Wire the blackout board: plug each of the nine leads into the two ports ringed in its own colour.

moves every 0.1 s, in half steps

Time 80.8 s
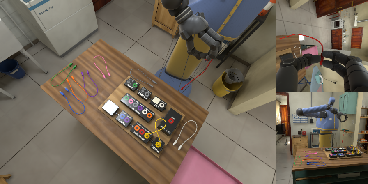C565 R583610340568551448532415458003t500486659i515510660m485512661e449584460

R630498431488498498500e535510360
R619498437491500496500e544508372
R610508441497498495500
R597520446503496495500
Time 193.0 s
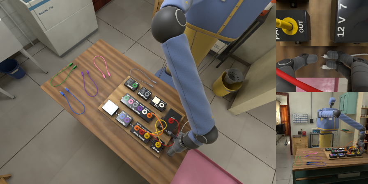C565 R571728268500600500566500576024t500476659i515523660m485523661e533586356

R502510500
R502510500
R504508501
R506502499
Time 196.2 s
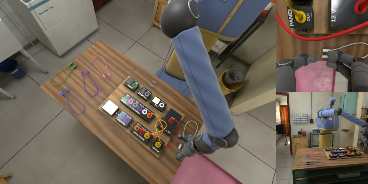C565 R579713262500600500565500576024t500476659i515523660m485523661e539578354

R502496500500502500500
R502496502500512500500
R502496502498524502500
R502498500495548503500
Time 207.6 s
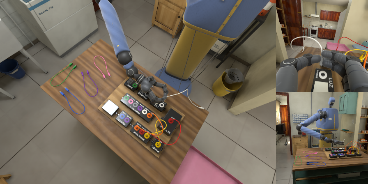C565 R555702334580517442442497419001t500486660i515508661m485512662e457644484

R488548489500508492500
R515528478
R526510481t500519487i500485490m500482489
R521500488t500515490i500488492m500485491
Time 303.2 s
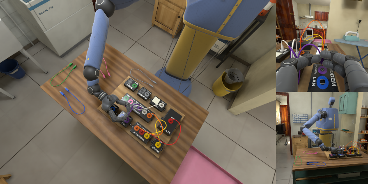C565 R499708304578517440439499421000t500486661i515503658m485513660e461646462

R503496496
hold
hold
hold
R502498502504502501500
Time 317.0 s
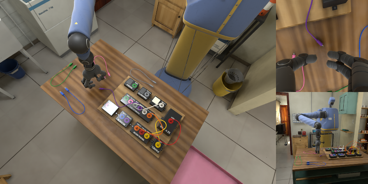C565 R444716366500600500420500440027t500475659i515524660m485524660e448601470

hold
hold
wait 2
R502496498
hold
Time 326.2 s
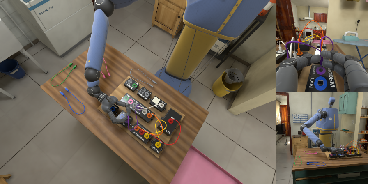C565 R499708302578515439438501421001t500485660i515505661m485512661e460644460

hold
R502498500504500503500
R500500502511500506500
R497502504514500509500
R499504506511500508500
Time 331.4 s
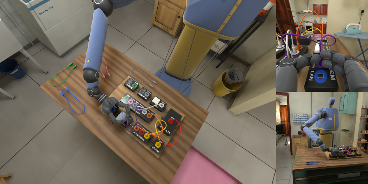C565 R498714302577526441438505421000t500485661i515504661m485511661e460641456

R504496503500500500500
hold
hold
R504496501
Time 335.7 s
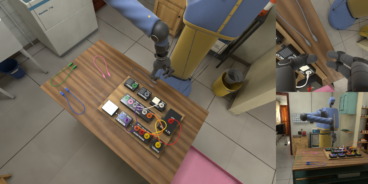C565 R555707373518597486591489540024t500476659i515523660m485523660e453601444

R504574503499470526500
R504544503499488514500e518518463
R502520500501498506500
hold
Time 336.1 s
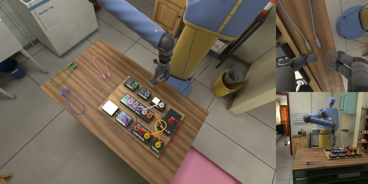C565 R554719374507599487585501552024t500476659i515523660m485523660e457606434

hold
R504498501500500500500
hold
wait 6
R495508505
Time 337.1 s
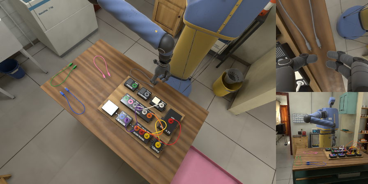C565 R554719373507599487585501552024t500476659i515523660m485523660e457606434

R485516511
R475520521
R468518526500498500500
R473520523
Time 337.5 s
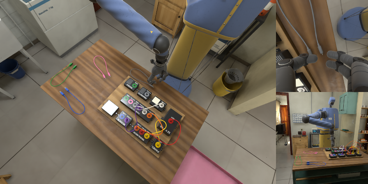C565 R549723377507599487585500553024t500476659i515523660m485523660e455608441

R483520515
R493520507
R498518502
R502516500
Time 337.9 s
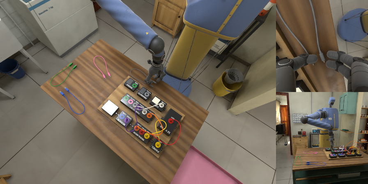C565 R546728379508599488585500553024t500476659i515523660m485523660e454611445

R504512501
R504510501
R502506502
hold
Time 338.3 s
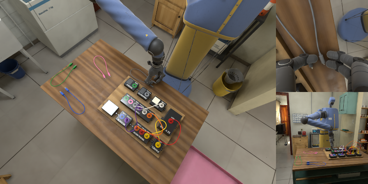C565 R546730379507599487585500553024t500476659i515522659m485523660e454612446

hold
R502502500i500501502
hold
hold
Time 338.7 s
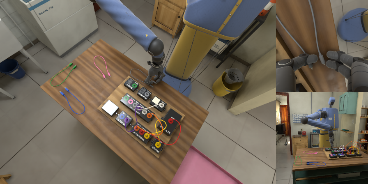C565 R546730379507599488585500553023t500476659i515522659m485523660e454612446

Rt500505500i500497502m500495500
hold
R502500500i500496501m500495500
Rt500503500i500496501m500495500
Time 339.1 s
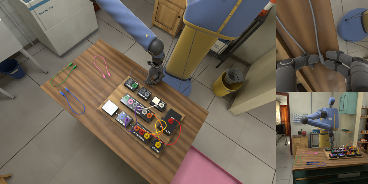C565 R546730379507599488585500553016t500481659i515519659m485518660e454612445

Rt500503500i500496501m500495500
Rt500503500i500496501m500495500
Rt500504500i500497501m500495500
Rt500499500i500496501m500500499
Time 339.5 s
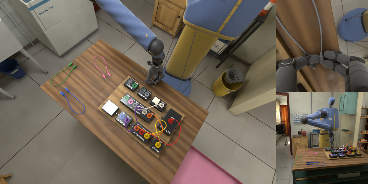C565 R546730379507599488585500553008t500483659i515514659m485513660e454612446

Rm500501500
R502502500i500496501
Ri500496501
R502500500
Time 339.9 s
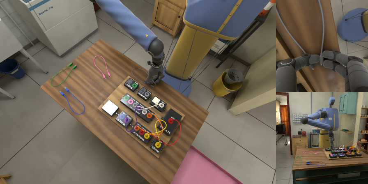C565 R546730379507599488585500553008t500482659i515510659m485514660e454612446

Ri500497502
Rt500505498i500499500m500497499
Rt500512494i500495497m500491496
Rt500514492i500492495m500489494
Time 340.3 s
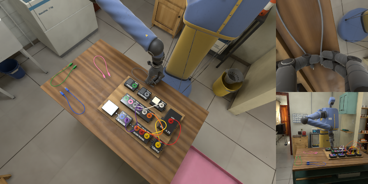C565 R546730379507599488585500553005t500483658i515508659m485513660e454612446

Rt500510495i500493497m500491496
Rt500510495m500491495
Rt500511494m500490495
R504502503i500492496
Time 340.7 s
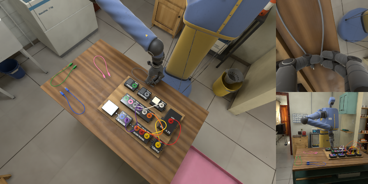C565 R546730379507599488585500553003t500485658i515509659m485513660e454612446

Rt500512494i500491496m500489495
hold
hold
R502484502t500513492i500490495m500488493
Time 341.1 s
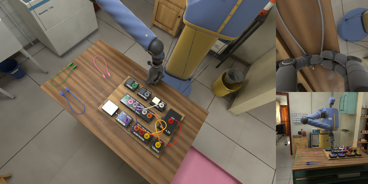C565 R546730379507599487585500553003t500485658i515508659m485513660e454612446

R502460500498500498500
R501418496495502493500t500515491i500489494m500487492
R495382493491506486500t500514492m500487493e473438572
R490358488493520474500
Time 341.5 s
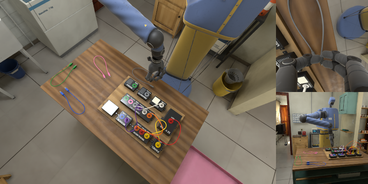C565 R546719378511598485585499552002t500486658i515509659m485513661e451604453

R486348481497534463500t500516490i500487493m500485492
R481342474499544457500e478446628
R480340469497550454500t500517489i500486492m500484491e484452629
R481342472497548454500t500518489e493462625
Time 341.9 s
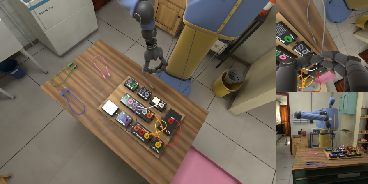C565 R542683372533591474593473524002t500486658i515508660m485512661e446592477

R485342474497544454500t500518488i500485491m500483490e498472618
R488344479497540456500e500472608
R493354486499536457500e504486599
R494370489500534459500e505490587
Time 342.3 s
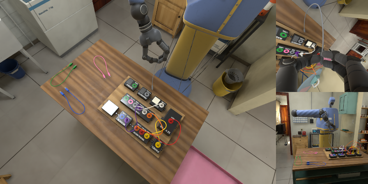C565 R539654368547579462586449500002t500486659i515508660m485513661e447586498

R494392489502532462500e507492575
R496414491506530462500
R498430491509528465500
R506436491506520473500
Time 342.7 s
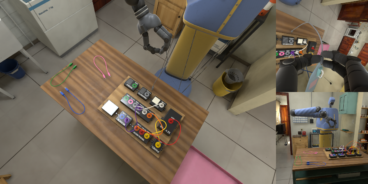C565 R538631366557566451564427477002t500486659i515508660m485513661e448585509

R517434489502510482500
R532432484496498491500
R546434477490492498500
R559454471490488500500
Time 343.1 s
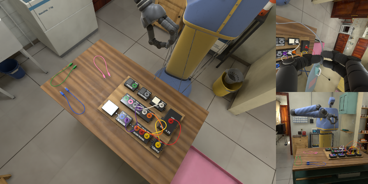C565 R543617362562560449558422478002t500486659i515508660m485513661e447583505

R568476469492486500500
R572490466494486499500e498496432
R575494464496488499500t500518489i500486492e496490430
R575496464496490501500t500514491i500488493m500486492e499492426
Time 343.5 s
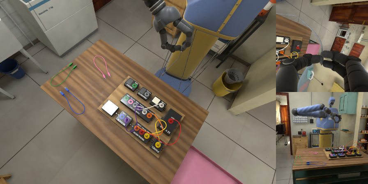C565 R558614354566558453560421487002t500486659i515508660m485513661e446581489

R575500464496490501500t500514492i500489494m500487493
R573510464500490498500t500514491i500488493
R571526463503492496500
R564556464509494496500
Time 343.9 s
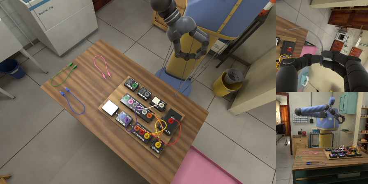C565 R573617346570557458560420491002t500486659i515509661m485512661e447582469

R555586468517496495500t500515490i500487492m500487493e512534423
R539606477524498493500t500517489i500486491m500485492e508540440
R521614486529504490500t500519488i500485490m500484491e510550463
R493622505539516479500t500520487i500484490m500483491e500566508
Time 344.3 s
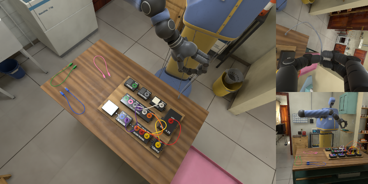C565 R581636341573559467557420481002t500486659i515509661m485512661e450590454

R463626523551530470500m500483490e492568549
R424630542561542459500i500483489e487576602
R392628547569552453500e488568628
R365630542570558449500e494558640
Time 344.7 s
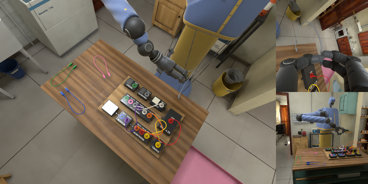C565 R567665348581550470521428434002t500486659i515509661m485512661e448604471

R352628527566558448500e500548620
R353598499555554450500
R360578474546548454500
R370562457538542453500
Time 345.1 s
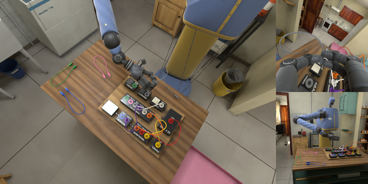C565 R536688348583535457469465412002t500486659i515509661m485512661e449614490

R383554452532538453500
R398558451524532460500
R408562449519526465500e515560477
R441560449511518478500
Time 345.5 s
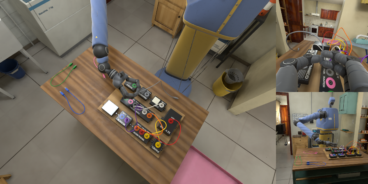C565 R514699339581522445445494417002t500486659i515509661m485512661e451625489

R475550452504512489500
R508530461499506496500
R526512471
R527498479t500518488i500484490m500483491
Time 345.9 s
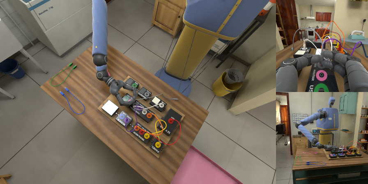C565 R510709330579516440439502421002t500486659i515509661m485512661e454633483

R519496488t500515490i500487492m500486493
R509496494
hold
hold
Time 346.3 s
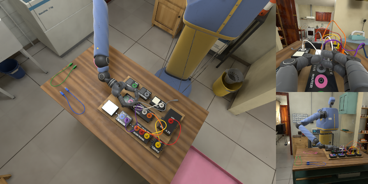C565 R512709328578516440439501421002t500486659i515509661m485512661e454634481

hold
hold
R504496501
hold
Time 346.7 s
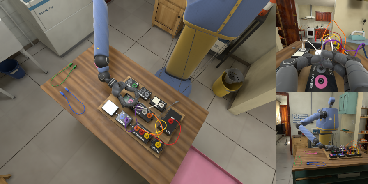C565 R512709328578516440439501421002t500486659i515509661m485512661e454634481

R504498503499500496500
R507502504496502489500
R507508506494502489500
R505508503t500516490m500486492
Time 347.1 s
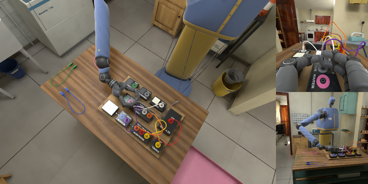C565 R512710329579511439438503421002t500486659i515509661m485512661e455638482

R504508499498500498500t500515490
R507508497
R507508497
R506506499
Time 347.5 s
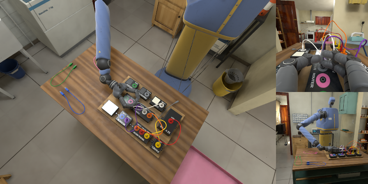C565 R513713328579509439439503421002t500486660i515509661m485512661e456640481

R504506501
R502506502
R502496500t500518488i500485490m500484491
hold
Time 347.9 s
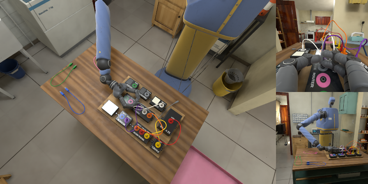C565 R513713328579510439439503421002t500486660i515509661m485512661e456640481

R502496500
hold
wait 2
Rt500516489i500486491m500485492
R502494502t500518488i500485490m500484491
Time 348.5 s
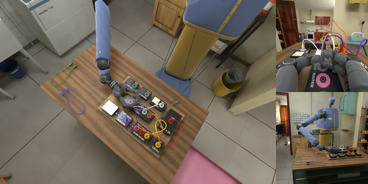C565 R513713328579510439439503421002t500486660i515509661m485512661e456640481

R500492502
R498494502497500504500
R495496503495500505500
R495498503
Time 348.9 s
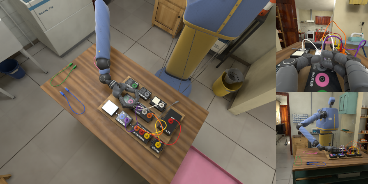C565 R512712328578510439438501421002t500486660i515509661m485512661e456639481

R500500502
R502502500
R502504500
R502506502
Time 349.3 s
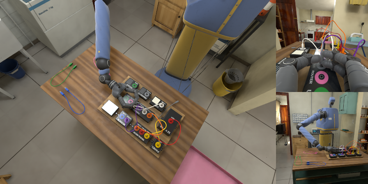C565 R512713328578510439438500421002t500486660i515509661m485512661e456640481

R501506504
R501508504t500520486i500483489m500482490
R502498500500500500500t500522484i500481487m500480488
R502496502t500523484i500480487
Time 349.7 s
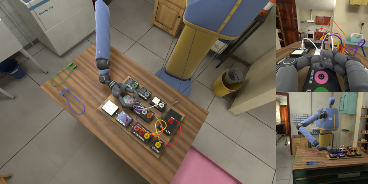C565 R512713328578510439438500421002t500486660i515509661m485512661e456640481

hold
Rt500523483
Rm500479487
hold
R501498504t500522484i500481487m500480488
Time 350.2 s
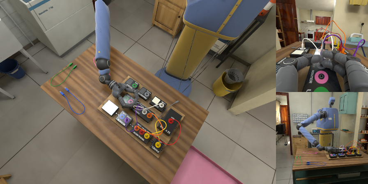C565 R512713328578510439438500421001t500486660i515509662m485512661e456640481

Rt500519487i500484489m500483490
R499500504m500482490
R497504505t500521485i500481488m500481489
R496506507t500523483i500480487m500479487
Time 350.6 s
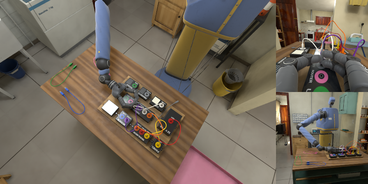C565 R511713328579509439439500421001t500486660i515509662m485512662e456640481

R496510507t500524482i500479486m500478486
R499514506
R499518506t500525481
R499522506
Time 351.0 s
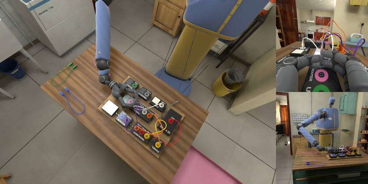C565 R511714328579509439439499421001t500487660i515509662m485512662e457641481

R499520506
R499524506
R499528506
R499532506
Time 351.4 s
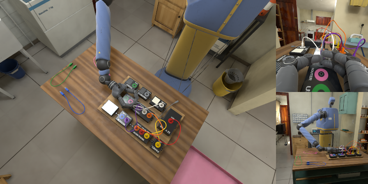C565 R511715328578509439439497421001t500486661i515509662m485512662e457642480

R499536506
R500500500500500500500
hold
R500500498
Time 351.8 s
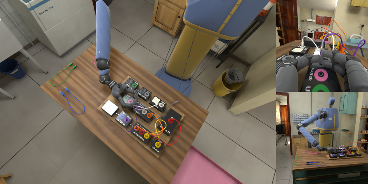C565 R511715328578510439439495421001t500486661i515509662m485511662e457641480

hold
hold
hold
R504496501500500500500
hold
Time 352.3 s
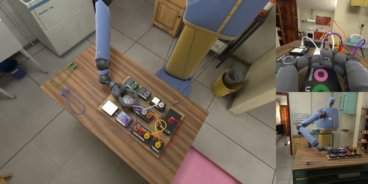C565 R511715328578509439439496421001t500486661i515509662m485511662e457641481

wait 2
Rm500478486
Rt500518486i500486490m500485490
Rt500504494i500500495m500498495
Rt500494499i500510498m500507498
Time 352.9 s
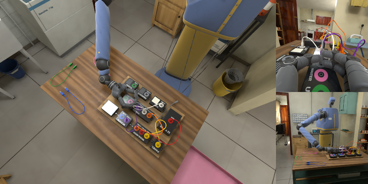C565 R511714328578509439439496421001t500486661i515509662m485511662e457641481

Rt500492499i500511499m500509499
Rt500491500i500511501m500509500
Rt500496499i500505500m500507500
Rt500499499i500501500m500505500
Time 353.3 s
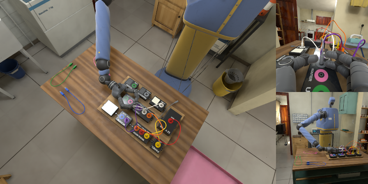C565 R511714328578509439439496421020t500478659i515520660m485520660e457641481

Rt500501500m500503500
hold
Rm500500501
R504500501m500499501
R506500499500500498500
